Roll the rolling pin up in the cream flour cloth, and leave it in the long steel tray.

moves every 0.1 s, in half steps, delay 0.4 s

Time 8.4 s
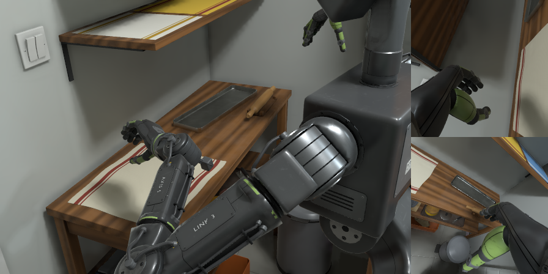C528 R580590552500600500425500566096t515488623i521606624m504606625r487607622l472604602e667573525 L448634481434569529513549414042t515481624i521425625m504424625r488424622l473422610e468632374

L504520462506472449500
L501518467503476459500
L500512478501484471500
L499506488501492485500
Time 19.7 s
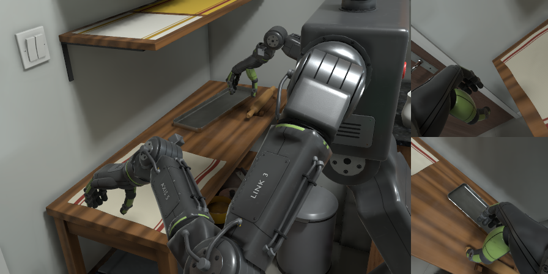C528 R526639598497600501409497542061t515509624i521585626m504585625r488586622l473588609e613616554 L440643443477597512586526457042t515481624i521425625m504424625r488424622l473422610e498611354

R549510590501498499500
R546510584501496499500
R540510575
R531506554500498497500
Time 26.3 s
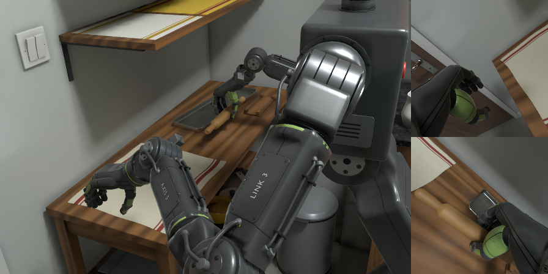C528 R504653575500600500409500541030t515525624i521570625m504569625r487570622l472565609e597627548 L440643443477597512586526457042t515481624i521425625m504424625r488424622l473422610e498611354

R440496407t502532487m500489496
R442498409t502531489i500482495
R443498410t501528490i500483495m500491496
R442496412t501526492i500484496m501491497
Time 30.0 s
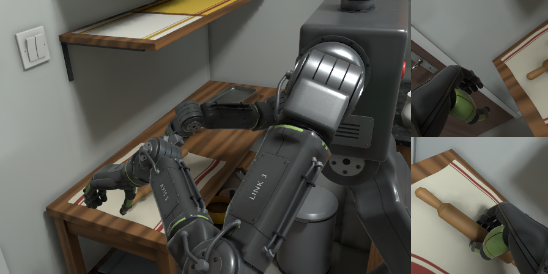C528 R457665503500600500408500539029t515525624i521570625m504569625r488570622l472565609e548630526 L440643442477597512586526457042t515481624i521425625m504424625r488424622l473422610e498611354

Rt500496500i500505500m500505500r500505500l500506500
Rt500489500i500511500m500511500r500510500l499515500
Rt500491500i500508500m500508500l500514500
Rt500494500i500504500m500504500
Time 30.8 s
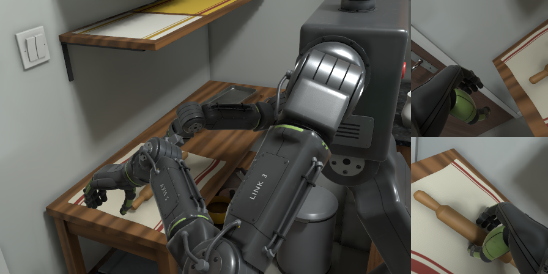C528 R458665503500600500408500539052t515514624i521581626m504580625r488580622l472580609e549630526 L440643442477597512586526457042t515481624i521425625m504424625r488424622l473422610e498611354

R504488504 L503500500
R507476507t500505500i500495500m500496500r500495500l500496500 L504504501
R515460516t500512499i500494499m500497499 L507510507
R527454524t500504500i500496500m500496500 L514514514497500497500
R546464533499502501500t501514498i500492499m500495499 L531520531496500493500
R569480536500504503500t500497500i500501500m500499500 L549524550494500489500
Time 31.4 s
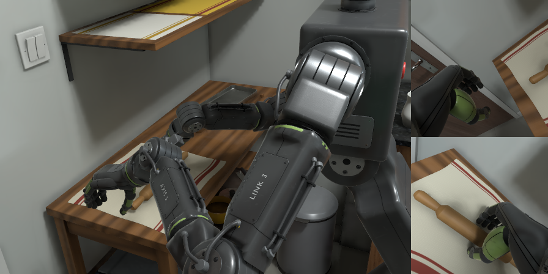C528 R458663504500600500408500539051t515514624i521580626m504580625r488581622l473582609e549630527 L440644442477597512586526457042t515481624i521425625m504424625r488424622l473422610e499611354

R586494542501506501500i500501500e573508543 L564528566492500486500
R594502542501506501500e583504545 L570528571492502486500
R594504542501506501500e590502543 L569528573493502484500
R587504538500506503500 L564528566493500484500
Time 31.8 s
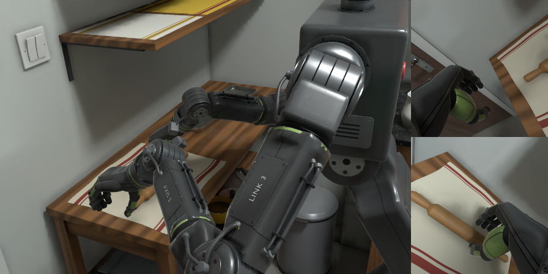C528 R465656509499600500408499540033t516525624i521572625m504574625r488576622l473578609e556631533 L444648447481598510587522456042t515481624i521425625m504424625r488424622l473422610e499617360

R566502528 L549522550493500487500
R544502519500502500500 L534512534496500493500
R520500509 L517506514497500497500
R507498501
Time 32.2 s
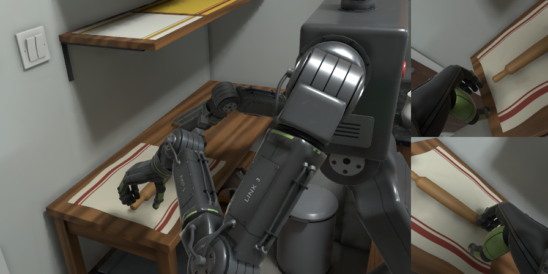C528 R484656518497600501410497544041t515519624i521575625m504575625r488576622l473578609e575631542 L459654462492600505589509455042t515481624i521425625m504424625r488424622l473422610e499626376

L500498497
hold
hold
hold
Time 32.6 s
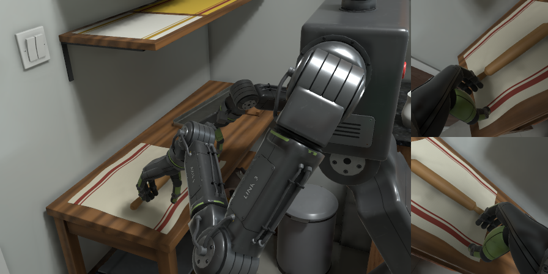C528 R492657521496600501411496545041t515519624i521575625m504575625r488576622l473578609e581630545 L465657468497600501589504455042t515481624i521425625m504424625r488424622l473422610e499628382

hold
hold
R500500497 L504498499
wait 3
R501512499 L501512499
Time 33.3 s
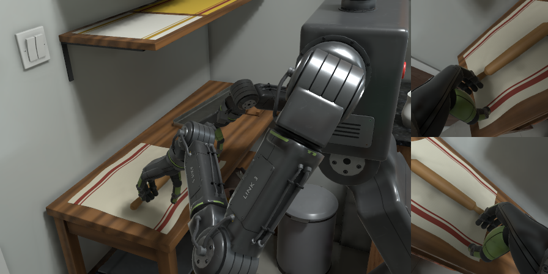C528 R492656521497600501411496545041t515519624i521575625m504575625r488576622l473578609e581630545 L465657468497600501589504455042t515481624i521425625m504424625r488424622l473422610e499628382

R500526497 L503526497
R500536497 L504536496
R500538497 L503538494
R501532499 L503532497
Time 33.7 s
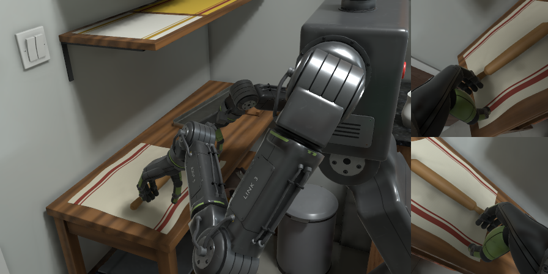C528 R492657521496600501411496545041t515519624i521575625m504575625r488576622l473578609e581630544 L465657468496600502589504455042t515481624i521425625m504424625r488424622l473422610e500629381

R501522499 L501522499e501500496
R500512500 L503512500
hold
hold
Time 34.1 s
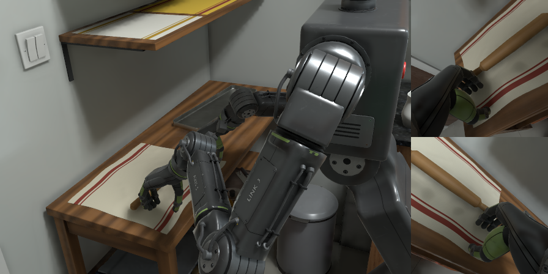C528 R492665520497600501411497545041t515519624i521575625m504575625r488576622l473578609e583632543 L466665467497600501589504455042t515481624i521425625m504424625r488424622l473422610e503630380

L500498500
hold
hold
R503502500 L501500499
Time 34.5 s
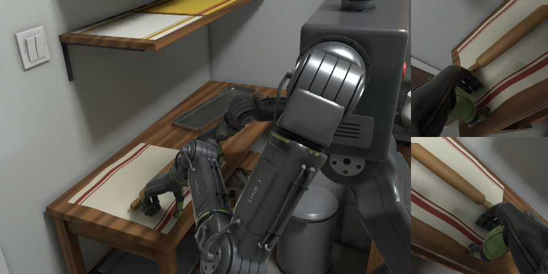C528 R492667521497600501411496545041t515519624i521575625m504575625r488576622l473578609e584632542 L466668467497600501589504455042t515481624i521425625m504424625r488424622l473422610e503630379

R503506500 L501504499
hold
Rt500500501
Lt500501500
Rt500499501
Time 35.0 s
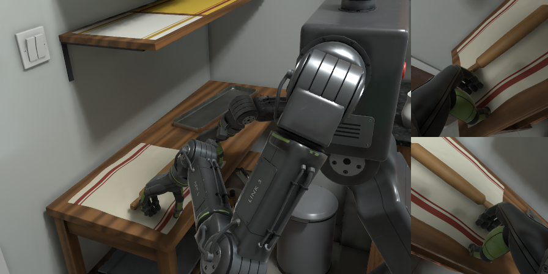C528 R492667521496600501411496545041t515519624i521575625m504575625r488576622l473578609e584632542 L466668467497600501589504455042t515481624i521425625m504424625r488424622l473422610e503630379

Rr500496499l500496500 Lt501500500r500504500l500504500
R500504500t500505499i500497499m500499500r500494499l500493500 L500500500t501495500i500502500m500501500r500506500l500505500
R499502501t500505500i500495500m500496500r500496500l500495500 L497500503t500496500i500505500m500504500r500505500l500502500
R497502503r500498500 L494500503t500496500r500502500l500502500
R494500503t500504500m500496500r500497500l500497500 L494500503t500496500i500505500m500504500r500503500l500504500
R494502503t500504500i500497500m500496500 L494500503t500496500i500504500m500504500l500504500
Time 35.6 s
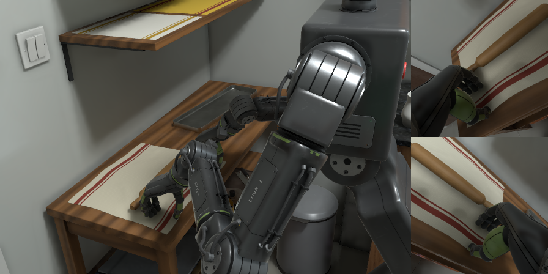C528 R492667521497600501411497545041t515519624i521575625m504575625r488574622l473576609e583632542 L466668467497600501589504455041t515481624i521425625m504424625r488426622l473424610e503630380

R494502503t500502500i500499500m500500501r500495500l500496500 L494500503t500496500i500505500m500504500r500505500l500504500
R496502504t501506499i500496499m500499500l500496500 L496500501t500496500m500504500l500503500
R496502504t500505500i500495500m500495500r500496500l500495500 L496500501t500496500i500505500m500504500r500505500l500505500
R496502504i500496500r500497500 L494500503t500496500m500504500
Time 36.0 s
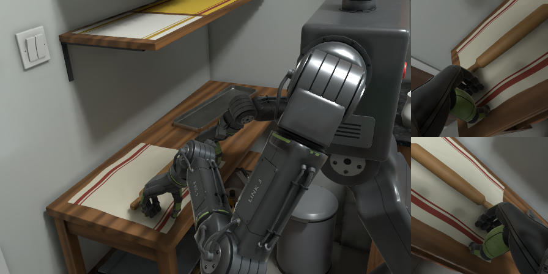C528 R491667521497600501411497545032t515523624i521570625m504571625r488569621l473571609e583632542 L465668467497600501589504455032t515477624i521431625m504429625r488431622l473429610e502630380

R494500503t500503500i500497500m500495500r500495500l500495500 L494500503t500495500i500505500m500504500r500505500l500506500
Rt500504500i500496500m500495500r500495500l500495500 L496500501t500495500i500505500m500504500r500505500l500506500
R497502503t500505500i500496500m500495500r500495500l500495500 L496500501t500495500i500505500m500504500r500505500l500506500
R496500504i500496500m500495500r500495500l500495500 L496500501t500495500i500505500m500504500r500505500l500506500
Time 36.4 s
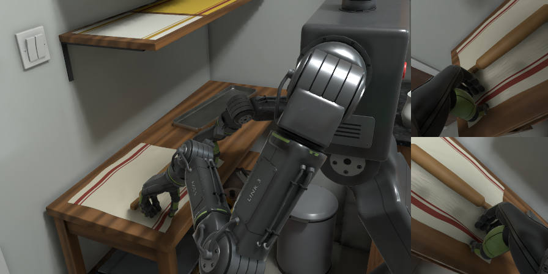C528 R490667522497600501411497545024t515527624i521565625m504567625r488565621l473566609e582632542 L464668468497600501589504455023t515473624i521436625m504434625r488436622l473433610e502630381

R496500504t500505500i500496500m500495500r500495500l500495500 L494500503t500495500i500505500m500504500r500505500l500506500
R494502503t500505500i500496500m500495500r500495500l500495500 L494500503t500495500i500506500m500504500r500506500l500506500
R496502501t500505500i500496500m500495500r500495500l500495500 L496500501t500495500i500506500m500504501r500506500l500506500
R499500501t500505500i500496500m500495500r500495500l500495500 L497500500t500494499i500506499m500504500r500506500l500506499
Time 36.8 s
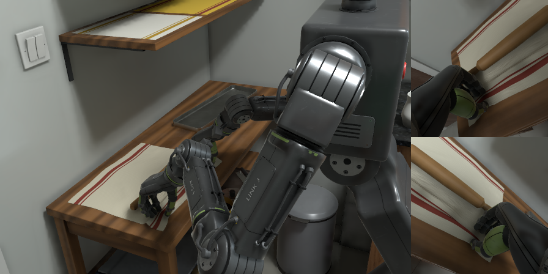C528 R489667522497600501411496545015t515531624i521561625m504561625r488559622l473560609e581632542 L462668469497600501589504455013t515468625i521442626m504439625r488442622l472440610e501630382

Rt500505500i500496500m500495500r500495500l500495500 Lt500494500i500506499m500505500r500505500
Rt500505500i500495500m500495500r500495500l500495500 Lt500493500m500506500
Rt500505500i500495500m500495500 Lt500498499m500505500
Rt500507500i500495500m500495500 Li499503499m500506499
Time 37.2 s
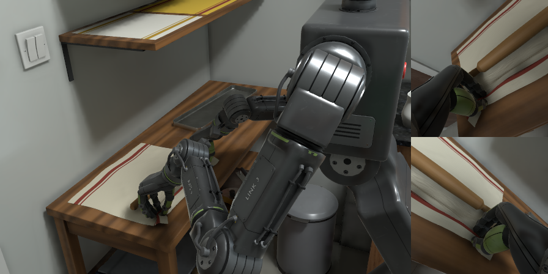C528 R487667523496600501411496545005t515536625i521556625m504555625r488553622l473554609e580632542 L461668469497600501589504455003t515463625i521448626m504444626r488449622l472448610e501629382

Rt500508499i500493498 Lt500491497i499505498m500502498
Rt500509497i499494498m500497498 Lt501484496i499507498m500502498
Rt501516495i499491497m500494497 Lt502479494i499509497m500503498
Rt502522492i498489496m501493496 Lt502478493i499510496
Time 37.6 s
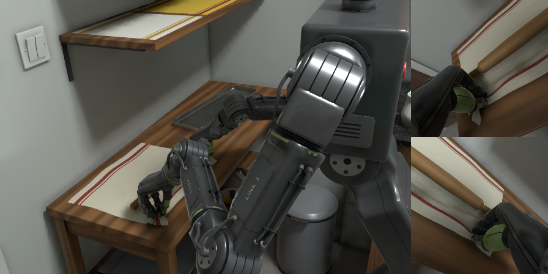C528 R487667523496600501411496545000t515538625i521553626m504550626r488547622l473549609e580632542 L461668469497600502589504455000t515464626i522449626m504448626r487452622l472451609e501629382

Rt502522493
hold
hold
R497496503 L499494501
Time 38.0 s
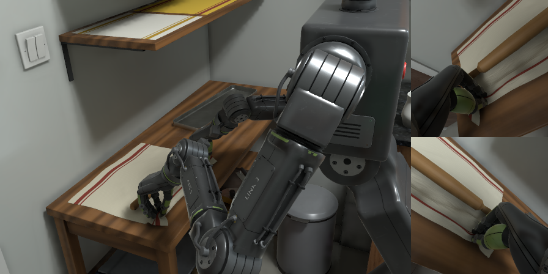C528 R487667523496600501411496545000t515538626i522551626m503549626r488547622l473549609e580632542 L461668469497600502589504455000t515463626i521448626m504448626r487453622l472451609e501629382

R491486506 L493486504
R482476510 L483474508
R476468512e470490510 L477468511
R474468511e469490511 L476468512
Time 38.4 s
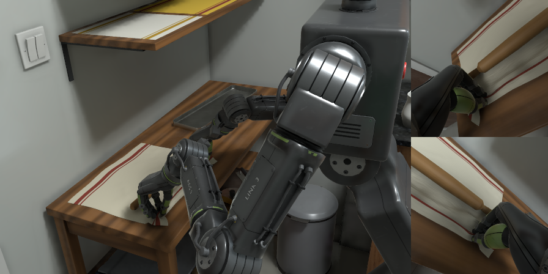C528 R487667523496600501411496545000t515539626i521552626m505550627r488547622l473549609e580632543 L461668469497600501589503455000t515463626i521449626m503449626r487453622l472451609e501629383

R477474511e473492507 L477476511
R487486507e484496501 L487486507
Re494498500
L501496499
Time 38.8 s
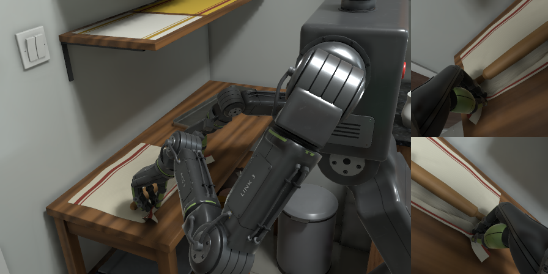C528 R482662526497600501411496545000t515539626i521552626m505550627r488547622l473549609e575630544 L456663472497600501589504455000t515463626i521449626m503449626r487453622l472451609e497628386

hold
hold
hold
R491492503 L493494504
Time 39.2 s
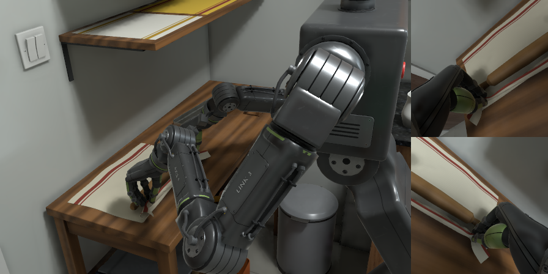C528 R480660527497600501411496545000t515539626i521552626m505550627r488547622l473549609e573630545 L454661473497600501589504455000t515463626i521449626m503449626r487453622l472451609e496627387

R479488510 L480490511
R460486519 L460484519
R447486526 L446486528
R439490532 L437490530
R437498533 L436498532e470478541
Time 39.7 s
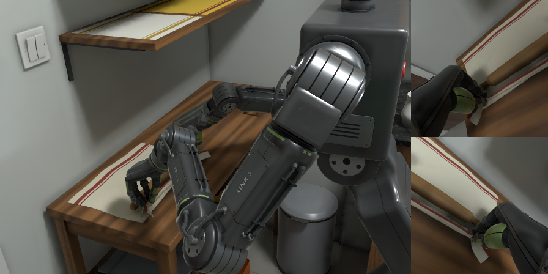C528 R479659527496600501411496545000t515539626i521552626m505550627r488547622l473549609e571629545 L453660473496600501589504455000t515463626i521449626m503449626r487453622l472451609e494627388

R443508528 L443508528
R453518524 L453518524
R469526517 L469526517
R480528511 L480528508
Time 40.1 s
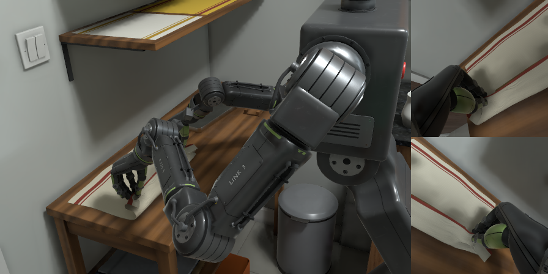C528 R467658533497600501411497545000t515539626i521552626m505550627r488547622l473549609e561626544 L441659479497600501589503455000t515463626i521449626m503449626r487453622l472451609e488623397

R491528503 L491528503
R497524500 L497524500
R503516497 L503518497
R509510497 L507510496
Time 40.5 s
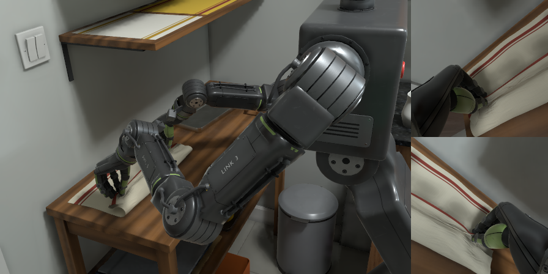C528 R458662538497600501411497545000t515539626i521552626m505550627r488547622l473549609e555625543 L432663484497600501589503455000t515463626i521449626m503449626r487453622l472451609e487622402

R520504492 L518504490
R531504486 L531504483
R541504479501500499500e530508507 L541504476
R548504475 L546502475
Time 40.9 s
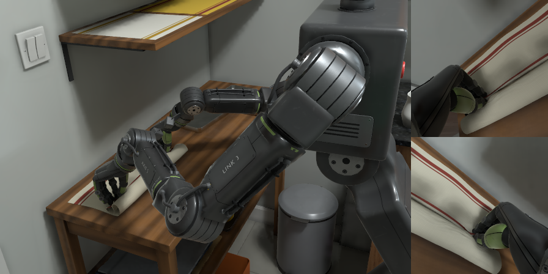C528 R457667538496600501411496545000t515539626i521552626m505550627r488547622l473549609e556626541 L431668485496600501589504455000t515463626i521449626m503449626r487453622l472451609e488623403

R551504475 L548504475
R550504476 L548504475
R547504479 L546504475
R543504481 L540504478e512504472
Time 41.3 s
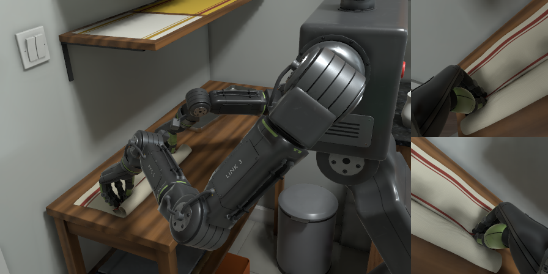C528 R463667535496600502411495545000t515539626i521553626m505550627r488547622l473549609e562628543 L437668482496600502589504455000t515463626i521449626m503449626r487453622l472451609e491625397

R531504486 L528504483e507502479
R517504492 L517504489
R510504496
hold
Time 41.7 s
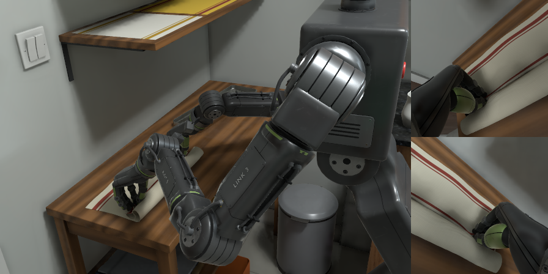C528 R472667531496600502411496545000t515539626i521553626m505550627r488547622l473549609e569630543 L446668477496600502589504455000t515463626i521449626m503449626r487453622l472451609e495627391

L504504496
hold
Rt502520493 Lt502480493
R503502500t501513496i500494498m500498498r499504500l499505501 L503500497t501487495i499505498m501500498r500496500l500496501
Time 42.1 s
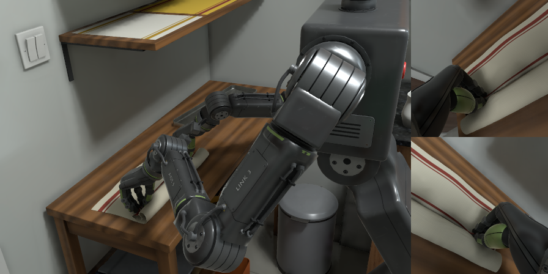C528 R475667529496600502411496545000t515539626i521553626m505550627r488547622l473549609e570630543 L449668476496600502589504455000t515463626i521449626m503449626r487453622l472451609e495628390

R501498501t501499498i500505500m499508499r499512501l498511501 L501496499t501499498i500494500m500492500r500489500l499489501
R500494503t500490498i500512500m499517500r500516501l499516500 L497494500t500508499i500489500m500487500r500486500l500483501
R499492501t500489498i499509498m500514499r501510500 L496490501t500510499i500489499m500487500r500490499l500487500
R499488501t500489499i500511498r501509499l501506499 L499488501t500510500i500488499m500492500r500491500l500492499
R497486500t500493500l501505500 L499486501t500504500i500494500m500497500l501496499
R499482501t500498501i500504501 L500482500
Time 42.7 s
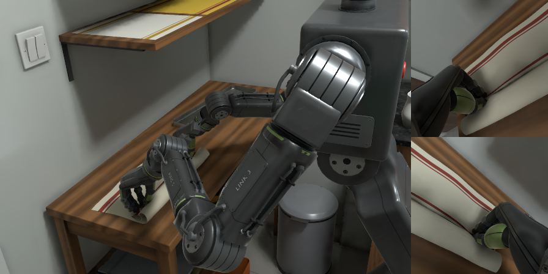C528 R475667529497600502411496545000t515539625i521553626m504554626r487554622l472556610e570630543 L449668475497600501589504455002t515462625i521447626m504444625r487446622l471444610e495627390

R500474500l500503500 L500474500
R501458501t500501500 L503458500
R501444504t500495500i500505500m500506500r500506500l500506500 L507446501501500501500
R505444520500500503500t500483500i500517500m500517500r500516500l500518500 L527452507504500507500
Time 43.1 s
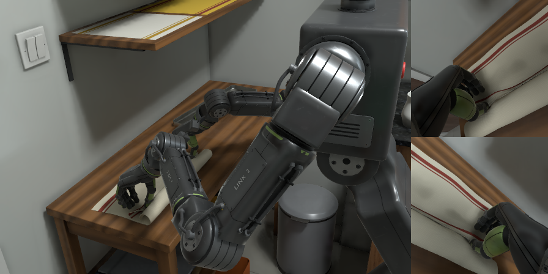C528 R474665530497600502411496545023t515527624i521565625m504566625r488565621l473566609e569630543 L448666476497600501589504455023t515472624i521434625m504434625r487435622l472433609e494627391

R511454540501500504500t500478500i500522500m500518501r500517501l499519500 L549468516508500514500
R516468562503500506500t500483500m500516500r500515500l500513499e526476541 L576492526514500520500
R519478579504500507500r500510500e539472546 L594508534517500526500
R520482586504500510500l501501500e548472543 L603516536518498530500
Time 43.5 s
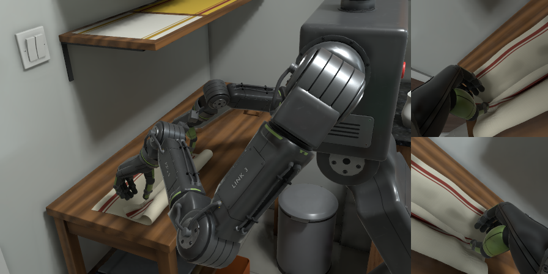C528 R474656531496600502411496545028t515525625i521568626m504569625r488569621l473571610e567628546 L449657476495600502589505455023t515472624i521434626m504434625r487435622l473432609e493626391

R520484586504502510500e549472539 L603518536519498531500
R519486582506502509500 L597518534518500530500
R516486574506500509500l500502499 L589514531517500526500e561524508
R511488551 L562508520513500519500
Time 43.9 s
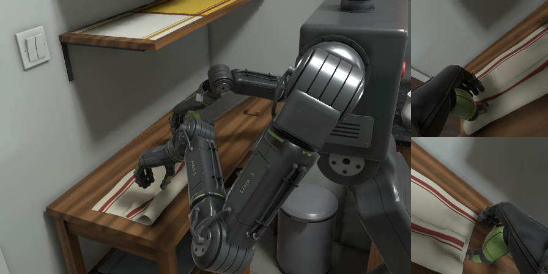C528 R477649545492600504411491545067t515505625i521588626m504587625r488588622l473588609e575622555 L465656483479597513587524457023t515472624i521434626m504434625r487435622l473432609e505634391

R507492530503500503500 L535504510508500511500
R503496511501500501500 L514502503
L504500499
R500498497
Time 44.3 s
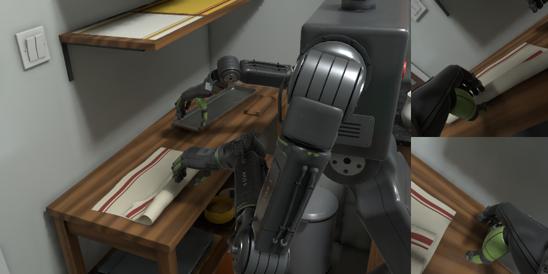C528 R480646562485599507412483545068t515505625i521588626m504588625r488589622l473589609e583617561 L484659490461589524580546462023t515472624i521434626m504434625r487435622l473432609e518639393

hold
hold
hold
hold
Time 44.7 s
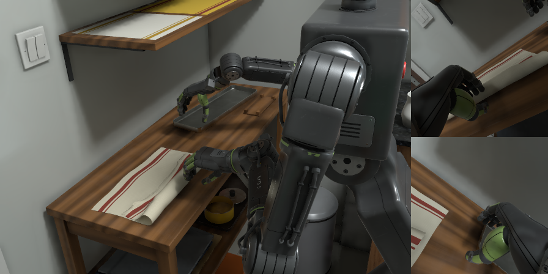C528 R481646565484598508412482545068t515505625i521588626m504588625r488589622l473591608e584616561 L487659492458587527579550463023t515472624i521434626m504434625r487435622l473432609e520639393

R501496496
L499498496
hold
L500498497
hold
Lt504498500i500496501
Lt527487497i501478501m500487504r500494501l500499500
Lt546468485i503448491m500460504r499478503l497490500
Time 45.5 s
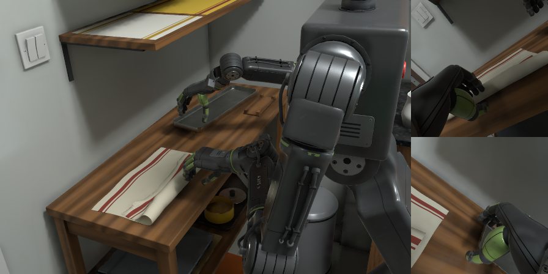C528 R481646565484598508412482545068t515505625i521588626m504588625r488589622l473591608e584616561 L487659491458587527579550463023t515472624i521434626m504434625r487435622l473432609e520639393

Lt546451469i505435477m500430489r497449496l492473496
Lt522443458i504450475m501434479r496437483l490459487
Lt495451462i502475483r496445473l491462482
Lt489472477i501491492l496475484
Lt493490491i501494493m500490490r499488489l498488490
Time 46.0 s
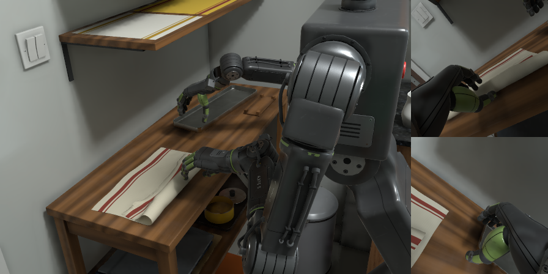C528 R481646565484598508412482545068t515505625i521588626m504588625r488589622l473591608e584616561 L487659491458587526579550463039t560444612i524386619m504395630r486411625l469421609e520639393

Lt495497499r500496496l499493493
L503508497l499495495
L504528496m500498498
L506552494i500499500
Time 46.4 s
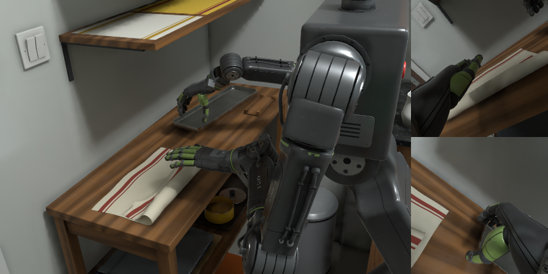C528 R481646565484598508412482545068t515505625i521588626m504588625r488589622l473591608e584616561 L487659491458587527579550463027t559398574i526360601m504352608r482357599l461382590e520639393

L509572494t501500500
L510576493e509502497
L507562496
L501540496t499500500
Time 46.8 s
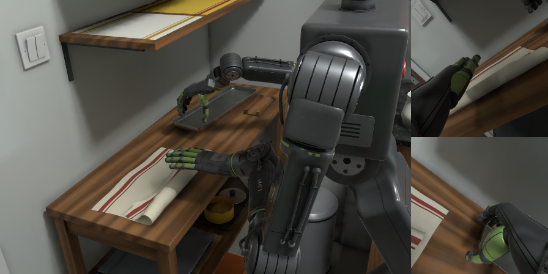C528 R481646565484598508412482545068t515505625i521588626m504588625r488589622l473591608e584616561 L487665491458587526579550463030t556396574i527357596m504347602r482355598l460377585e521640392

L503520497t498499500
L497508500
L487504504t499500500i500502502r500503503
L469502514i500503503r500504504
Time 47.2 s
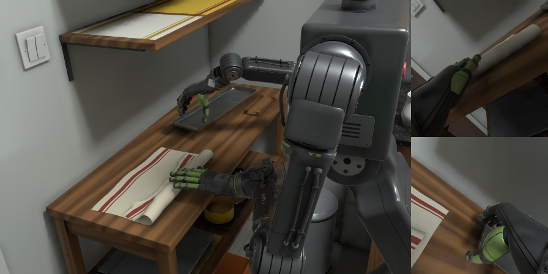C528 R481646565484598508412482545068t515505625i521588626m504588625r488589622l473591608e584616561 L489678491457586527578550463031t558397574i527356596m504347602r482354596l460377585e523640392

L450502524m500501501r500504505
R499498499 L437500530t500499500i500503503r500504505
L430498532l500501500e459490535
L428498535i499500500l500503504e456486538
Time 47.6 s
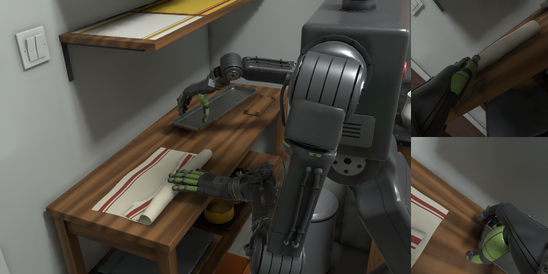C528 R481646565484598508412482545068t515505625i521588626m504588625r488589622l473591608e584616561 L485679492457586527578551463031t556396574i527355595m504346601r482353595l460377585e521640393

L428498535i500499499l500504505e460486539
L429498533t500501502r500499499l500503504e464484541
L428498532t499501503r500498498e466484542
L428498532t499502503l500502501e467480544
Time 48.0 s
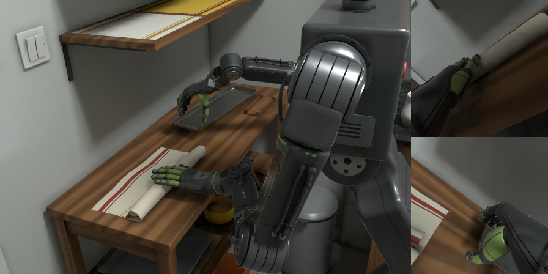C528 R481646565484598508412482545068t515505625i521588626m504588625r488589622l473591608e584616561 L471679500457586527578551463028t556395573i527358598m504347602r483357599l460376583e514638401

L428500532t500502503l500500499e467478546
L429500530t499502503l500499498
L433502529l500498498
L445502523
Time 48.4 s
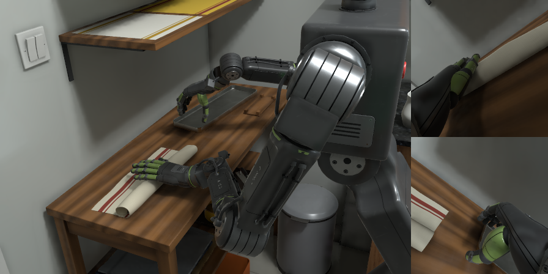C528 R481646565484598508412482545068t515505625i521588626m504588625r488589622l473591608e584616561 L456678507457586527578550463029t556395573i527357597m504347602r482355598l460379587e507635410

L464500515t500500501
L484492504
L501478496t500499500
L524472482
